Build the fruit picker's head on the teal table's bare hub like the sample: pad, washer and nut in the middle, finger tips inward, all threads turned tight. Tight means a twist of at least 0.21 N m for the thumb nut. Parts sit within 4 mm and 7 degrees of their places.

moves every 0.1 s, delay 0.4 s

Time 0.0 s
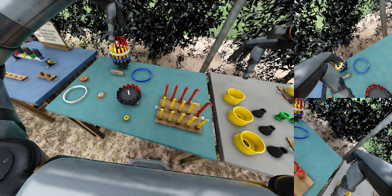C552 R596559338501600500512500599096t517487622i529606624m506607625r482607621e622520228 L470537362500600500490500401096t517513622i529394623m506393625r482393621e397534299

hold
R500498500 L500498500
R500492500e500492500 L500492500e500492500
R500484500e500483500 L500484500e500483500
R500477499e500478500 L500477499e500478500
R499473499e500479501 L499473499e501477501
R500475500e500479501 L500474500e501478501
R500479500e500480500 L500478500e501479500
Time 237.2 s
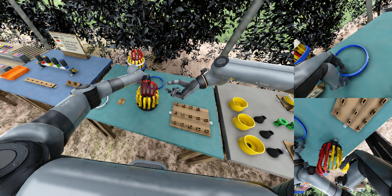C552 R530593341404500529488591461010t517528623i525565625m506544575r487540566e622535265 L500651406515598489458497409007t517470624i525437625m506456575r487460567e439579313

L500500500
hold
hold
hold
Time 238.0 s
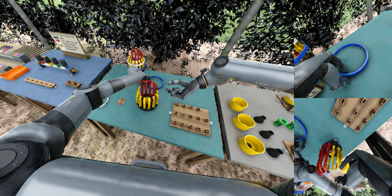C552 R530593341404500529488591461010t517528623i525565625m506544575r487540566e622535265 L500652406515598489458497409007t517471624i525437625m506456575r487460567e441580313

Lt500495500
L500501500t500495500i500504500
Lt500495500i500504500
Lt500495500i500504500
L500501500t500494500i500505500
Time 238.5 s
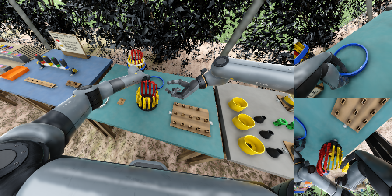C552 R530593341404500529488591461013t517526623i525567625m506544575r487540566e622535265 L500652406515598489458497409005t517469624i525438625m506456575r487460567e441580313

Lt500494499i500505500
Li500503499
Lt501490496i499509496m500500498r500500498
Lt502484494i499515493m500500497r500500497
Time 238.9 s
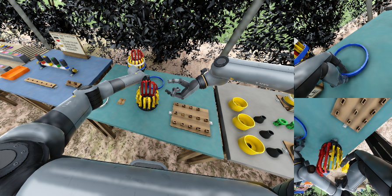C552 R530593341404500529488591461024t516518623i526574625m506544575r487540566e622535265 L500652406515598489458497409000t517464624i524443625m506456575r487460567e441580313

Lt503483493i499516492m500500497
Lt503483494i499516493m500500497r500500497
Lm500500497r500500497
L500499500t503489496i499511495m500500497r500500497
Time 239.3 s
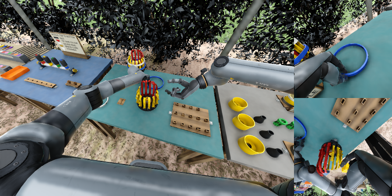C552 R530593341404500529488591461024t516518623i526574625m506544575r487540566e621535265 L500652406515598489458497409000t516461624i524445625m506456574r487460566e441580313

L500494500t503491497i499510496m500500497r500500497
L499485500t503493498i499508497m500500497r500500497
L499468499t503493498m500500497
L498452497500502499500m500500497r500499497
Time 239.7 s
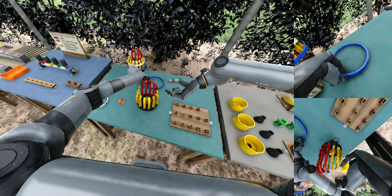C552 R530593341404500529488591461024t516518623i526574625m506544575r487540566e622535265 L500652406515598489458497409000t515460623i524446625m506456570r487460562e441580313

L496438491500505499500m500500497
L494430485500508499500t503491497i499512495m500499498e464472500
L492424479500511498500t503489497i499513495r500499499e463468498
L490425474500514497500t504488496i499515494r500498499e465470495
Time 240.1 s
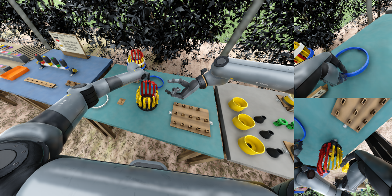C552 R530593341404500529488591461024t516518623i526574625m506544575r487540566e621535265 L500643405515598490458497410000t516460623i524445625m506456566r487460559e436578313

L489436472500515497500t504486495i499516493
L489449471500516498500t504485494i499518491
L489457471500516498500
L489459472500516497500
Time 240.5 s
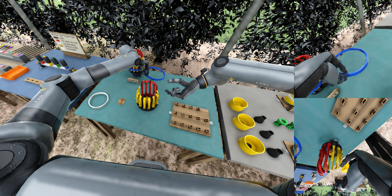C552 R530593341404500529488591461024t516518623i526574625m506544575r487540566e622535265 L497613398516598489446499416000t516460623i524445625m506455564r487458557e421567313

L489460472499515497500i499517493
L489460471499515497500
L489459471499516497500
L489461471499516497500e489485493
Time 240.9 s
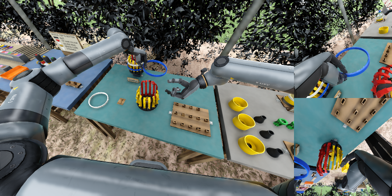C552 R530593341404500529488591461024t516518623i526574625m506544575r487540566e622535265 L492591386516598487429502430000t515459623i524446624m506455564r486457556e410559309

L489469472499516497500
L490480472499515497500t506486495i499518492
L491496475498514497500
L492512478498513498500
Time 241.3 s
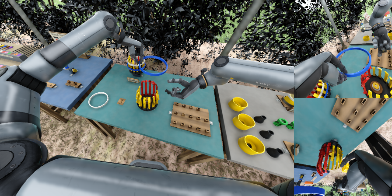C552 R530593341404500529488591461024t516518623i526574625m506544575r487540566e622535265 L488574373516597483415505448000t515459623i524446625m506455564r486457556e403554306

L494527485499509498500
L496537490499505499500
L499542495
L500540498
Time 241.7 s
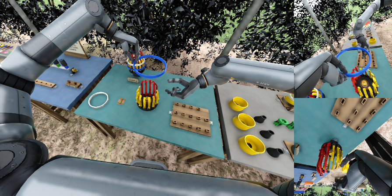C552 R530592341404500529488591461024t516518623i526574625m506544575r487540566e622535265 L484567363516597480407508464000t515459623i524446625m506455564r486457556e398551302

L501530500
L500515500
L500506500
hold
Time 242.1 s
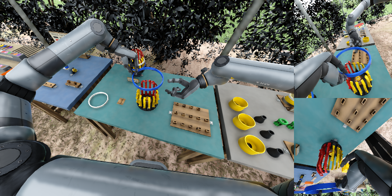C552 R530592341404500529488591461024t516518623i526574625m506544575r487540566e622535265 L482584358515596477404508473000t515459623i524446625m506455564r486457556e396557298

hold
hold
hold
R489504497502506501500t501503500i500497500
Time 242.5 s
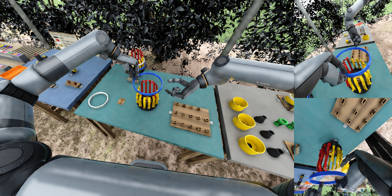C552 R530592341404500529488591461024t516518623i526574625m506544575r487540566e622535265 L482591358515596477404508473000t515459623i524446625m506455564r486457556e395561297

R479507495504511502500t500505500i499496500
R479505496504508501500i499496500
R485502500502504500500t500504500i500496500 Lt507486495i499518491
R491501502t500503500i500496500
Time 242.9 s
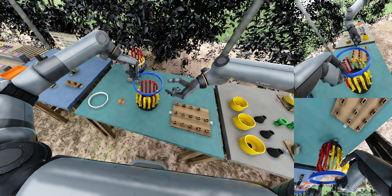C552 R530593341405500530487591461024t516518623i526574625m506544575r487540566e622535265 L482591358515596477404508473000t515459623i524446625m506455564r486457556e395561297

Rt500503500i499496500
Rt500503500i500496500
Rt500503500i500496500
Rt500503500i500495500
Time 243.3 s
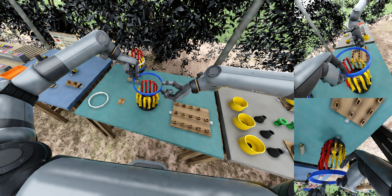C552 R522594341408497539482593467016t517523623i526569625m506544575r487540566e621535266 L482590358515596477404508473000t516460623i524446625m506455564r486457556e395561298

Rt500503500i500495500
Rt500503500i500495500
Rt500503500i500495500
Rt500503500i500495500
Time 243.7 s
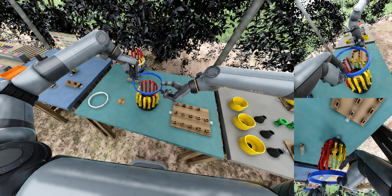C552 R522595341408497540482593467011t517527623i525564625m506544575r487540566e621535266 L482590358515596477404508473000t516460623i524446625m506455564r486457556e395561298

Rt500504500i500495500
Rt500499500i500497500
Rt501506498i500493497m500500499r500500499
Rt502513496i499487494m500500497r500500497
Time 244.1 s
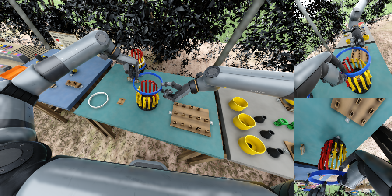C552 R522595341408497540482593467004t517530623i524558625m506544575r487540566e621535266 L482591358515596477404508473000t516460623i524446625m506455564r486457556e395561297

Rt502519494i499484492
Rm500500497r500500497
Rm500500497r500500497
Ri499485493m500500497 Lt506489497i499514494
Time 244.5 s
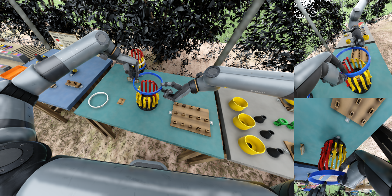C552 R522595341408497540482593467002t517530623i524555625m506544574r487540566e621535266 L482591358515596477404508473000t516460623i524446625m506455564r486457556e395561298

Rt505517495m500500497r500500497 Lt502496499i500505498
Lt500501500i500499500
R500501500m500500497r500501497 Lt500501500i500499500
R500502500 Lt500502500i500499500
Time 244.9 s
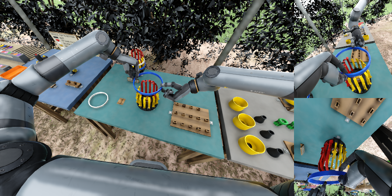C552 R522595341408497540482593467000t515532623i524554624m506544571r487540562e621535266 L482591358515596477404508473000t516460623i524446625m506455564r486457556e395561298

R500504500 Lt501502500i500498500
R501507502499498500500m500500497r500501498 Lt501507500i501495500m500500502r500501502
R501515506497493499500 Lt501511500i501489499m500501505r500501505
R500522510496490499500 Li501492500m500502507r500501505
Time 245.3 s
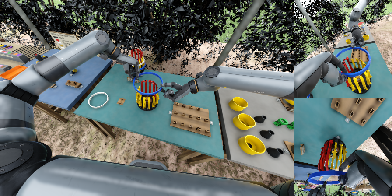C552 R522595341408497540482593467000t515532623i524554624m506544567r487541559e621535266 L482591358515596477404508473000t515461623i524444625m506455564r486457556e395561298

R500525508497493499500 Lm500501507r500501505
R500524504e497517508 Lm500500506r500501505
R500523500500499500500 Lr500501504
R500521498 Lr500501503
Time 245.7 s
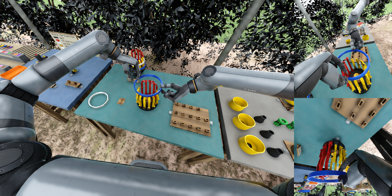C552 R522600343406499533486592463001t515532623i524554624m506544564r487542557e620537270 L482590358515596477404508473006t516469623i525436625m506456567r487458559e395561298

R500516499 Lm500500501r500501502
R500509501
hold
hold
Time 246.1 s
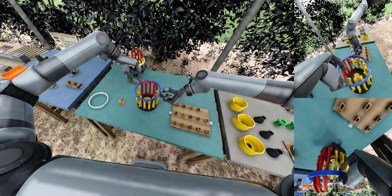C552 R522611344404500529488591460000t515532623i524554624m506544563r486542556e618546275 L482591358515596477404508473011t516473623i525433625m506456574r487459565e395561297

R500499499
hold
hold
Rt506518494m500501500r500501500
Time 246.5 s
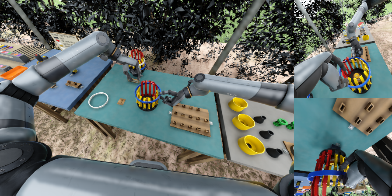C552 R522615344404500529488591460000t515532623i524554624m506544563r486542556e617549275 L482592358515596477404508473011t516473623i525433625m506456575r487460567e395561297

hold
hold
hold
R500501500500499501500
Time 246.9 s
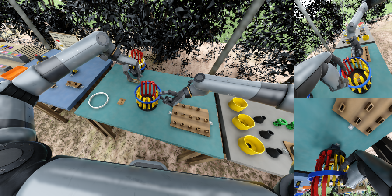C552 R522615344404500529488591461000t515532623i524554624m506544563r486542556e617549275 L482591358515596477404508473011t516473623i525433625m506456575r487460567e395561297

R500503500500498502500
R500505501500497503500
R500506501500497504500
R501506501500498503500e500516498
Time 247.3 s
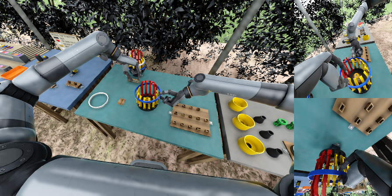C552 R522615344404500529488591461001t517532623i524555624m506545563r486543556e617549275 L482591358515596477404508473011t516473623i525433625m506456575r487460567e395561297

R500506500500498502500
R500508499
R500511500
R500510500
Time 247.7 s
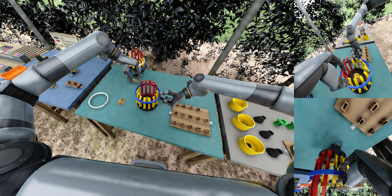C552 R522617344403495525485590460001t517532623i524555624m506545563r486543556e617552276 L482591358515596477404508473011t516473623i525433625m506456575r487460567e395561297

R500506500
R500503500
hold
hold
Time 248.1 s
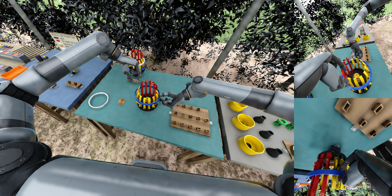C552 R522621344403494524485590460001t517532623i524555624m506545563r486543556e616557276 L482592358515596477404508473011t516473623i525433625m506456575r487460567e395561297

hold
hold
R500503499501501500500
R500506499502501500500
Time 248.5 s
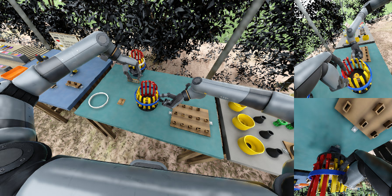C552 R522622344403494524485590460001t517532623i524555624m506545563r486543556e616558276 L482592358515596477404508473011t516473623i525433625m506456575r487460567e395561297

R500510499503500500500
R500512499504500499500
R500513500503501499500
R500511500
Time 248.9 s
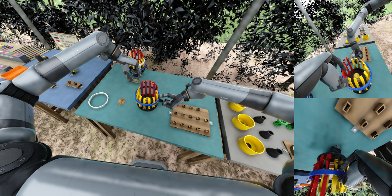C552 R522623344403494524485591461001t517532623i524555624m506545563r486543556e616558276 L482592358515596477404508473011t516473623i525433625m506456575r487460567e395561297

R500508500501500500500
R500504500
R500502499
hold
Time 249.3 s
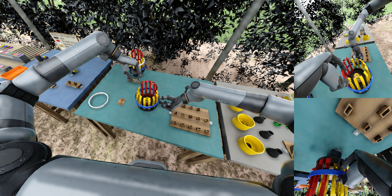C552 R522628344403494524485592465001t517532623i524555624m506545563r486543556e616561276 L482592358515596477404508473011t516473623i525433625m506456575r487460567e395561297

hold
hold
hold
hold
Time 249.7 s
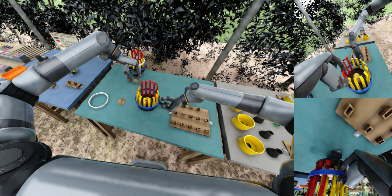C552 R522630344403494524485593466001t517532623i524554624m506545563r486543556e615563276 L482592358515596477404508473011t516473623i525433625m506456575r487460567e395561297

hold
hold
hold
hold
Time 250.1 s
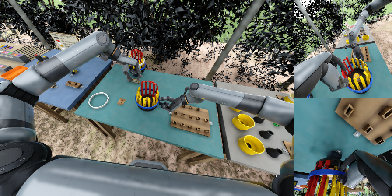C552 R522630344403494524485593465001t517532623i524554624m506545563r486543556e615563276 L482592358515596477404508473011t516473623i525433625m506456575r487460567e395561297

hold
hold
hold
hold
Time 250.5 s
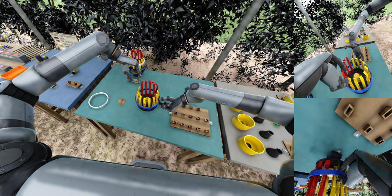C552 R522630344403494524485593466001t517532623i524554624m506545563r486543556e615563276 L482592358515596477404508473011t516473623i525433625m506456575r487460567e395561297

hold
hold
Rt502510497i499492497 L499493500500499500500t501500500i500501500
Rt500501500i500499500 L495488499501497500500t501495499i500506498r500500499
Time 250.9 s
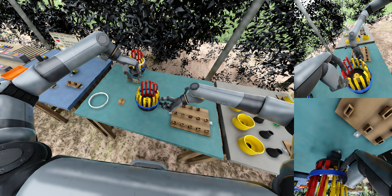C552 R522630344403494524485593466001t517532623i524554624m506545563r486543556e615563276 L482592358515596477404508473011t516473623i525433625m506456575r487460567e395561297

Rt500499500i500501500 L485490498501489500500t501498500i500503500r500499500
Rt500499500i500502500 L473498496502479501500t501497499i500503499
Rt501499500i500502500 L458512493503467502500t500493498i499507498m500500498r500500498
Rt501499500i500503500 L448524491503460503500t500501500i500501500m500500501r500501500e463458436
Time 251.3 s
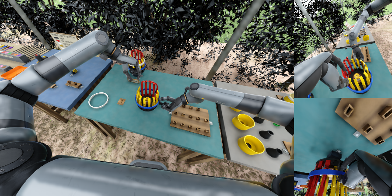C552 R522630344403494524485593465002t516531623i524555624m506545563r486543556e615563276 L482590358515596477405509472011t517473623i525434625m506456575r487460567e395561297

R503499499t501498500i500503500 L448528489502459504500t500496499i500504499m500500499r500500499
R506499499 L453526491502462504500t499504502i500496502m500500501r500500502
R514497498500499500500t500499500i500504500m500499503r500499503 L456526492501463504500t500499500i500501500r500500501
R523492497499497500500t500502500i500504500m500499507r500498506 L456526492500463503500t499503501i500496501
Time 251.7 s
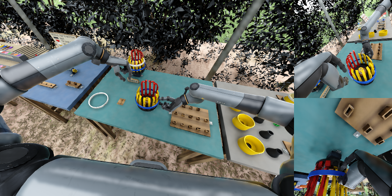C552 R522630344403494524485593465006t516528624i524557624m506545563r486543556e615563276 L468592356520597488422508438002t517467622i525441623m506456574r487459565e384554284

R529486497499496500500m500498507r500497507 L456526492500463503500t500502501
R522473504499492499500m500500506r500498506 L452530492500459505500t500502501
R510459514499487498500i500501501m500501505r500499504 L445538493500454506500
R497448522499483498500r500500503e485483527 L443551494499453505500
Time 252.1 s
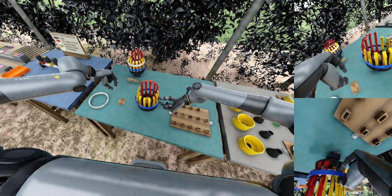C552 R525629343403494524486593465009t517527624i525560624m506544564r486543557e616562275 L450602354517598499460506408004t517469623i525439624m506457574r487460567e377535263

R490445525498482497500 L445564495498456504500e491559508
R489449523498483497500m500500501 L456566496498464504500e495566510
R491458519499486498500 L469561496498473503500e500560508
R495474511500491499500 L484543497499485502500e503542505
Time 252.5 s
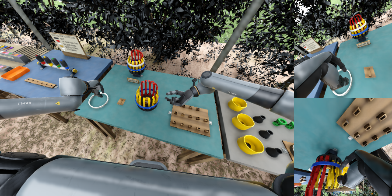C552 R534618345401496513491592463008t517529624i525563625m506543572r487540565e617557274 L428616350509599507519506402007t517470624i525437625m506456575r487460567e377531259

R498485506500496500500 L495524498499493502500
L499509499
R500498501 L500503500
R500500500500500500500
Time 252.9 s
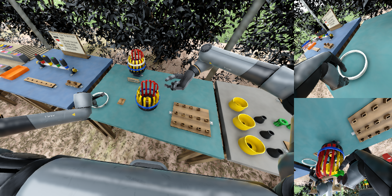C552 R530595353401500487505591460008t517529624i525563625m506544575r487540566e609550286 L409644347500600507568505427007t517470624i525437625m506456575r487460567e376554261

hold
hold
hold
L501500501
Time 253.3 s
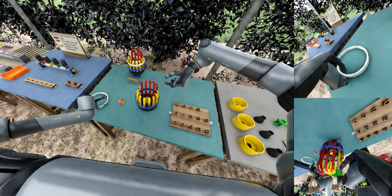C552 R530593354401500485506591459008t517529624i525563625m506544575r487540566e606549289 L407648347498600506571506429007t517470624i525437625m506456575r487460567e376561262

L502501502
L502503502
L501504502
L501505501
L500505500
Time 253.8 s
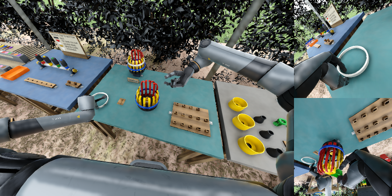C552 R530593354401500485506591459008t517529624i525563625m506544575r487540566e606549289 L408648348498600506571506429007t517470624i525437625m506456575r487460567e376561262

L500505499
L500505500
L500505500
L500505500
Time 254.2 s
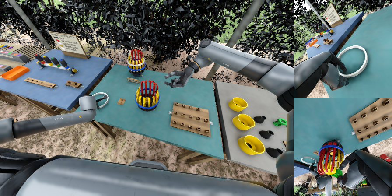C552 R530593354401500485506591459008t517529624i525563625m506544575r487540566e607549288 L408650348498600506571505429007t517470624i525437625m506456575r487460567e377563263

L500500500
hold
hold
hold
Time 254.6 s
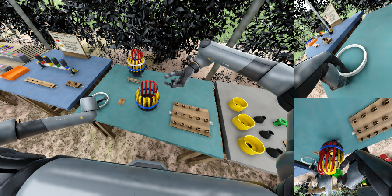C552 R530593354401500485506591459008t517529624i525563625m506544575r487540566e607549289 L408652348498600506571506429007t517470624i525437625m506456575r487460567e377565263

hold
hold
Lt500498500
Rt500494500i501506500 Lt500494500i500504500
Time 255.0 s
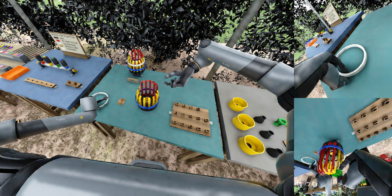C552 R530593354401500485506591459008t517529624i525563625m506544575r487540566e607549289 L408652348498600506571505429007t517470624i525437625m506456575r487460567e377565263

Rt500489500i501511500 L500501499
Lt500494500i500504500
Rt500494500 Lt500495500i500504500
Lt500495500i500504500
Lt500494500i500505500
Li500505500
Lt501494498i500504498
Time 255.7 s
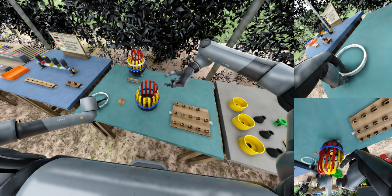C552 R530593354401500485506591459021t517520624i526572625m506544575r487540566e606549289 L408652348498600506571506429000t517465624i525440625m506456575r487460567e377565263

Lt501489495i499510495m500500497r500500497
Lt502483492i499516492
Lm500500497r500500497
Lt503485494m500500497r500500497
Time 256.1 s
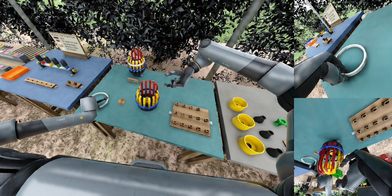C552 R530593354401500485506591459024t517518624i526574625m506544575r487540566e606549289 L408652348498600506571506429000t517462625i524444626m506456575r487460567e377565263

L500495500m500500497r500500497
L500489500m500500497r500500497
L501475501500501500500
L503460501500502500500m500500497r500500497
